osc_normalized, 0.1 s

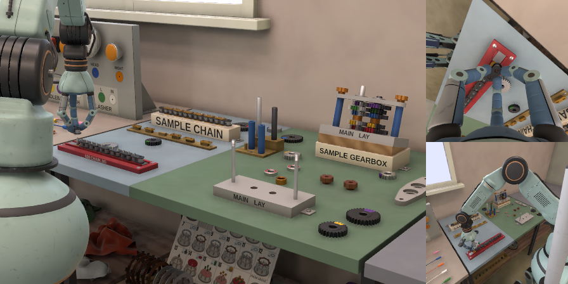R 352 340 66, -7 0 -100, 99 8 -7, 15, tips 0 -20 146, 13 8 144, -10 6 144. Base. Camera -635 -969 480, 73 62 -28, 64 -77 -1

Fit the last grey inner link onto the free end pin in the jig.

[-0.004, 0.007, -0.008, 0.000, 0.000, 0.000, 0.99, 0.000, -0.009, 0.006, 0.006, 0.006, 0.003, -0.003, 0.006, 0.000, 0.000, 0.000, 0.000]
